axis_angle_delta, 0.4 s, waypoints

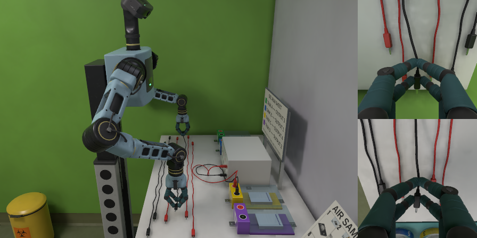R 247 -310 61, 0 0 -100, 100 1 0, 0, tips 19 -2 131, 19 7 131, -19 11 131, -19 -11 131. L 243 408 60, 0 1 -100, -100 0 0, 0, tips 18 4 130, 19 -6 131, -19 -11 130, -19 11 131. Base. Camera 323 -1250 763, -6 94 -34, 100 5 -2

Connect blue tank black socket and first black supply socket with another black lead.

right position: 3.3 11.4 5.4; rotation: 0.11 -0.16 0.98 20.0; thumb: 0.0 3.2 -2.5; index: 0.0 -4.5 -4.2; middle: 0.0 -4.4 -3.9; ring: 0.0 4.4 -3.7
left position: 3.1 -1.1 4.3; rotation: -0.41 -0.67 0.62 25.6; thumb: 0.0 -3.2 -2.4; index: 0.0 4.5 -4.3; middle: 0.0 4.4 -3.7; ring: 0.0 -4.5 -3.9
base: 0.0 0.0 0.0
